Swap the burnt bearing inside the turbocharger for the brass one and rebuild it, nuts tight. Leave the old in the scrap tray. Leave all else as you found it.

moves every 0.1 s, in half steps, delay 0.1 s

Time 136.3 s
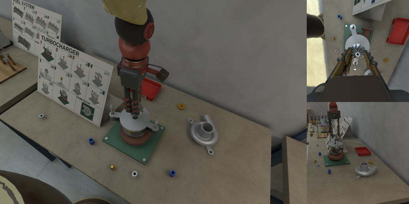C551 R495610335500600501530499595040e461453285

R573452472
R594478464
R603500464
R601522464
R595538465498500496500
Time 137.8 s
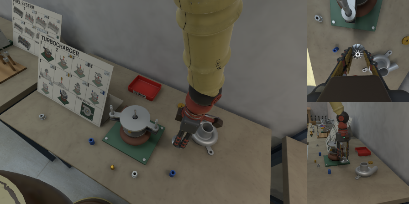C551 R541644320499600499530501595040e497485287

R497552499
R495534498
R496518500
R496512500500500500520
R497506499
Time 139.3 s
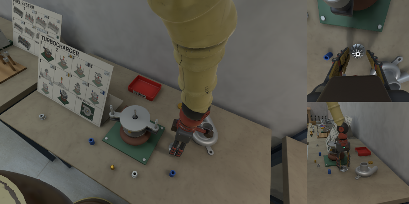C551 R541658320500600500530500595061e501497290

R493422499500500500540
R491412500500500500540
R487414502500498500540
R484416504500498500540
R480416505498500501540
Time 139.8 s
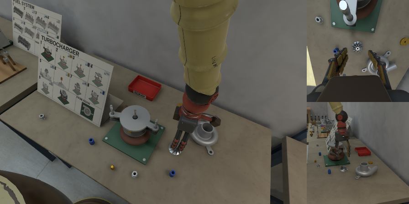C551 R539638320501600501530499596077e495482286

R472418507499500503540
R464420509499500503540
R454426512500498500533
R447432516
R437442518
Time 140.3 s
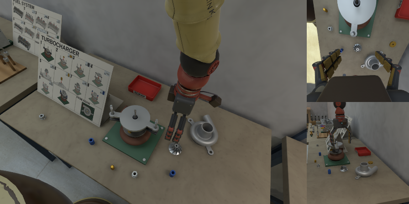C551 R530618323501600500529499596121e483465282

R432452521499500503500
R427466524
R423478526
R419494526
R420506523501498502500
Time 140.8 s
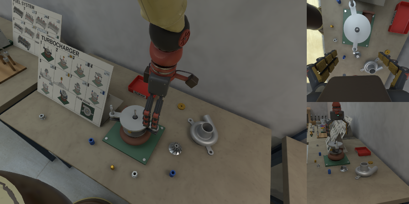C551 R514609329501600500529500596132e470456282

R424522523
R432534521
R454552512
R478562505
R492566502
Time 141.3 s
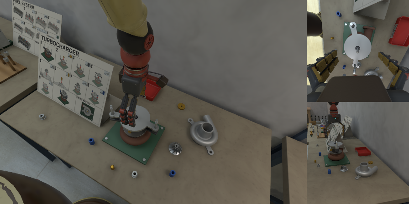C551 R496619335500600500528500596132e464458289

R496564497
R498550496
R498534496
R497518499
R496512497500500500460
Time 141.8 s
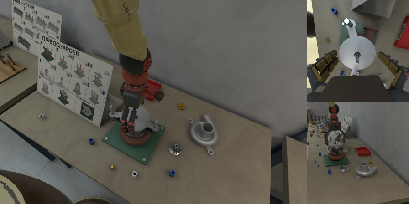C551 R495633335500600500528500596132e468469296

R499506498500500500460
R499504498500500500460
hold
R496498497502500499460
R496496497502500499460
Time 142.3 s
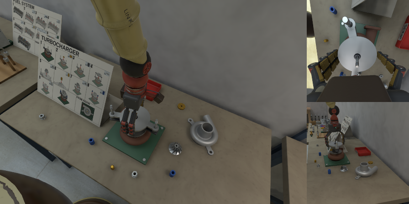C551 R495635335500600500528500596121e469471297

R499496498500500500460
R499496498500500500490
R499496498500500500490
R497496499500500500490
hold
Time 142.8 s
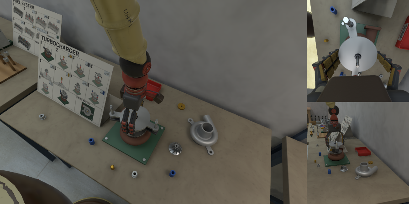C551 R495635335500600500528500596116e469471297

hold
R499482498
R499464498
R499442498
R497428499
R497424499
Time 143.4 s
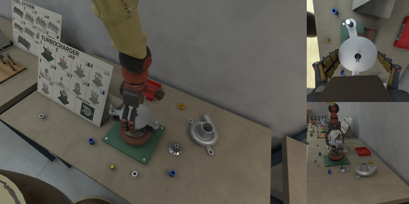C551 R495629335500600500528500596116e467466295

R499420498
R507414496
R517412489
R541424479
R564446467
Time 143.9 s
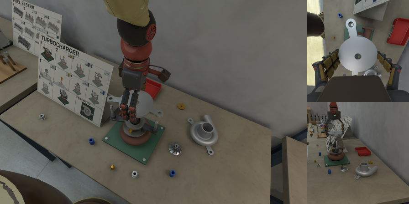C551 R497608334500600500528500596116e461453285

R587474458
R597500453499500498500
R599520452
R596528451
R593536453
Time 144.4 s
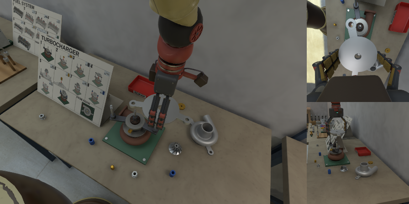C551 R519605324499600500528500596116e472454278

R591540454
R591546454
R589548455
R587552456
R586554457
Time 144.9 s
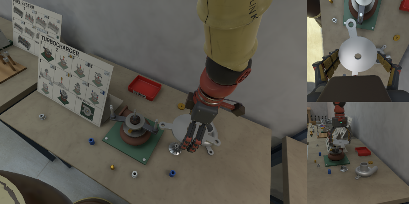C551 R542616313499600500528500596116e490466276

R586556457
R584558457
R583560460
R580562459
R580564459
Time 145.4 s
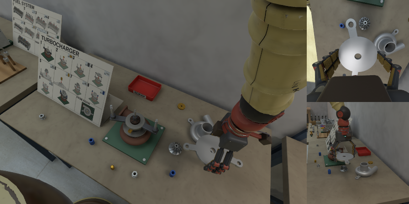C551 R565632303499600500528500596116e507483272

R580564459
R577568461
R572568466
R559564470
R545556477
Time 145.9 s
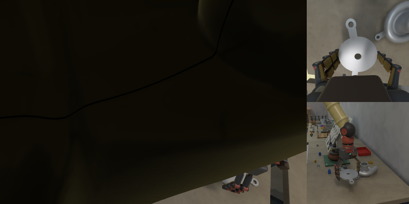C551 R588653292498600500528500596116e521506267

R527542486
R511528495
R501516497
R497510499499500498516
R497506499
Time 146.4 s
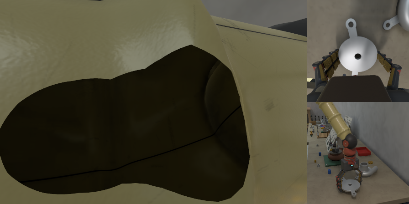C551 R595665288500600500528500596116e525519265

R499502498
hold
hold
R497498499
hold
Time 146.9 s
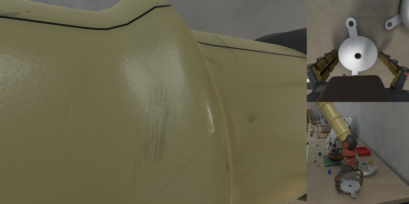C551 R595666288500600500528500596132e525521266

hold
hold
R497480499
R496460500500500500460
R490432503502500499460
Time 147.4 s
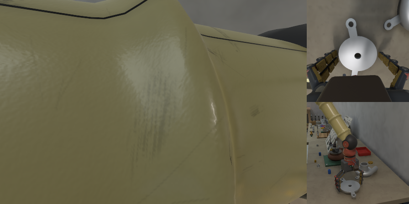C551 R595664289500600500528500596132e525520266

R476416506500500500460
R457408517
R434412529
R420420536499500503460
R413426537499500503460
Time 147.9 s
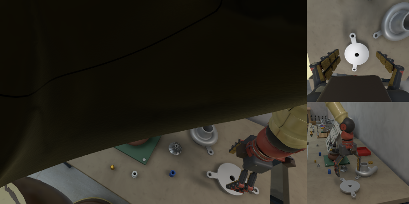C551 R587645292501600500528500596122e518499267

R409434537499500503460
R408438540501500502460
R406442541502500504460
R405444542500502504460
R403448543499502503460
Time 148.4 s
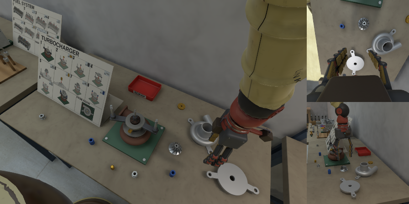C551 R564628303501600500528499596076e502478272

R401450544499500503465
R399454544
R399454544
R399458544
R399460544501502502500
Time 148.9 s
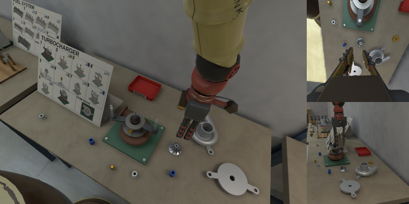C551 R536614316501600500529500596032e485463277

R397464545
R396468546
R396474546
R396480546
R405494542
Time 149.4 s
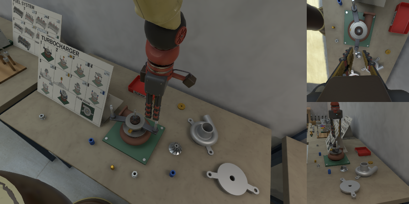C551 R509607329501600500530500595032e468454281

R421512534
R452536520
R477558507
R493572499
R499572498
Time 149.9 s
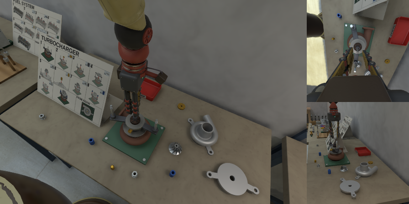C551 R495616335501600499530500595032e462457288

R498556496
R496538497
R496520497
R496512497502500499468
R499506498
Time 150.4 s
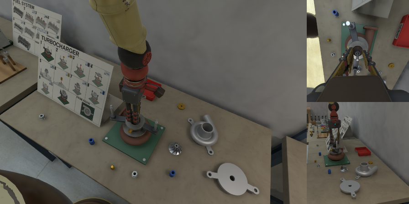C551 R495628335500600500530500595032e467466294

R499504498
hold
R497498499
hold
hold
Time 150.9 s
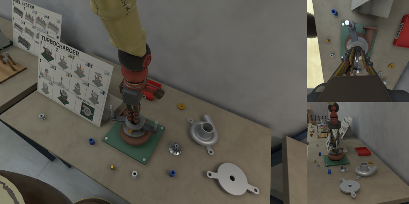C551 R495629335500600500530500595019e467467295

hold
hold
R499482498
R499466498
R497446499
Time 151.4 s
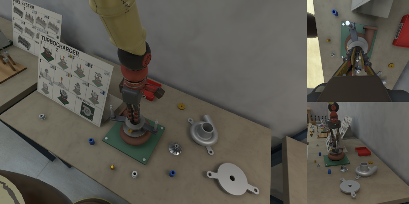C551 R495628335500600500530500595015e467466294

R497434499
R499428498
R500430496
R506438486
R515448472
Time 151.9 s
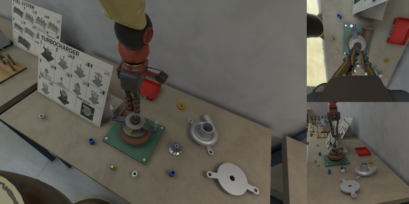C551 R495611335501600501530499595015e462456287

R534466447
R549484424
R554512412
R555532414
R551554423497500499500
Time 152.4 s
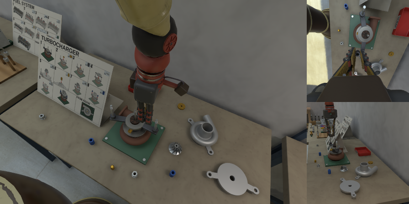C551 R505606320500600501530499595015e465451276

R544568433
R535582442
R529590452
R519598463
R514602475
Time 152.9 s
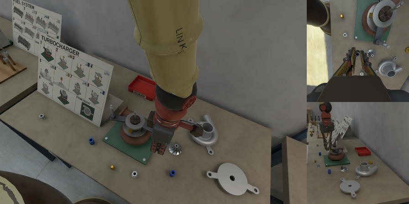C551 R518628303499600500530500595015e481463275

R505606484
R501602493
R496588497
R497570499
R497548499
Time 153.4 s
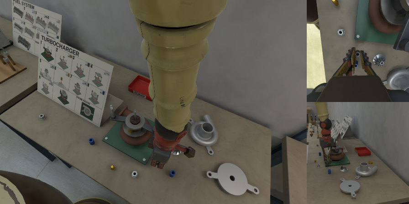C551 R519653300499600499530501595015e493484281

R496532497
R497518499
R497512499500500500517
R500506500
R500502500
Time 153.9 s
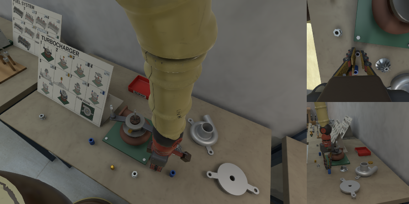C551 R519662300500600500530500595015e496492284

hold
hold
hold
hold
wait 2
R499482498
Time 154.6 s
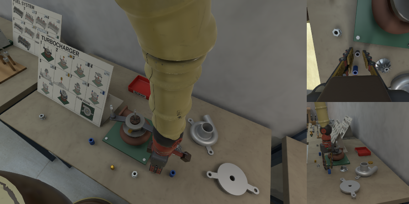C551 R519663300500600500530500595032e496492284

R496464497
R499434498
R496410497
R499392498
R496388497500500500500
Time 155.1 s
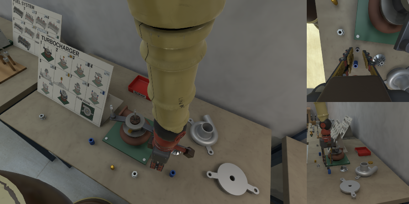C551 R519650300500600500530500595032e492482281

R498388501
R494390505499504503524
R485398519499512503500
R474406533500522500500
R463422550498534501500
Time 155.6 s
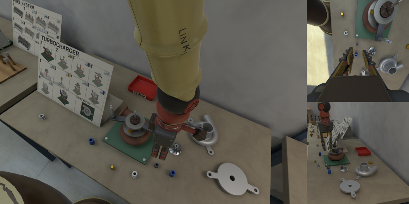C551 R518622302500600500534499594032e479460273

R454434564499544503500
R448450574501548502500
R445464577501550502500
R440480580501548502500
R442494581501544502500
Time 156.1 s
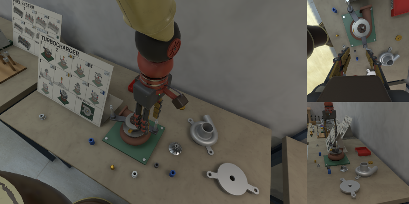C551 R506607319501600500567500574056e465451276

R449514568501534502500
R461534551501522502500
R478558527503512501500
R490574507
R499578498
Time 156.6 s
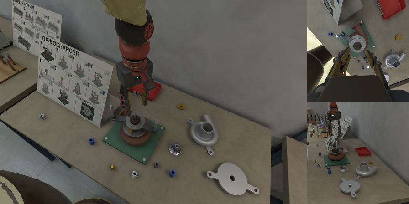C551 R496611335501600499584500554056e462456287

R500570496
R498552496
R496532497
R497518499
R496512497500500500460
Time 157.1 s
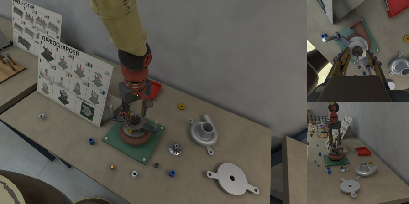C551 R495629335500600500584500554056e467467295

R497506499500500500460
R499502498500500500460
R499500498
R498498496500500500460
R496496497500500500460
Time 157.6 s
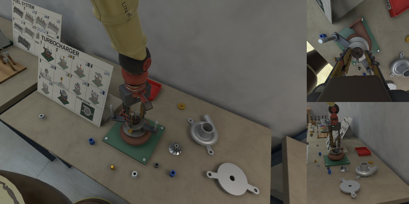C551 R495632335500600500584500554044e468469296

R497496499502500499490
R497496499502500499490
R499496498500500500490
hold
hold
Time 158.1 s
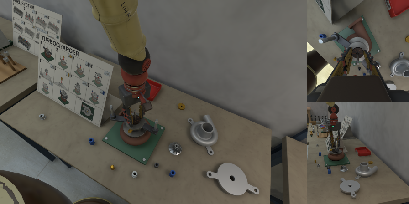C551 R495632335500600500584500554040e468469296

hold
hold
hold
R497480499
R496464497
R498444496
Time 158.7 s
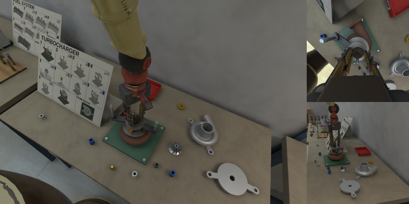C551 R495630335500600500584500554040e468468296

R499432498
R497426499
R497426499
R499432503
R500442513500504500500
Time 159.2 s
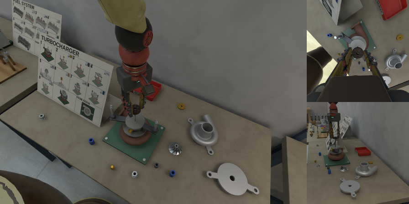C551 R495613335500600500584499554040e462457288

R503466541500510500500
R506492569498518501500
R508522590498524501500
R510538600503528501500
R509548597503532501500
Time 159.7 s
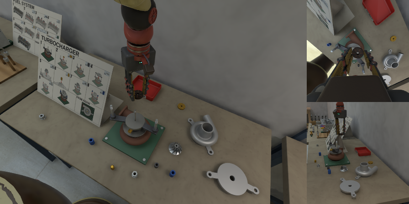C551 R497611351500600498591501540040e462458293

R510548594504532498500
R506554591504532498500
R506556591504532498500
R508560590504532498500
R509562592504532498500
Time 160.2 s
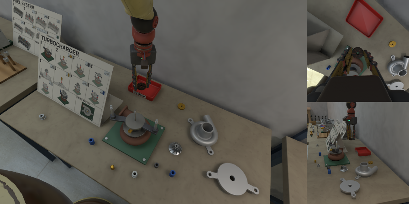C551 R499624375500600498599501515040e466478312

R509564589504532500500
R509564585504532500500
R506558573504532498500
R505550558504532498500
R502534539504530498500
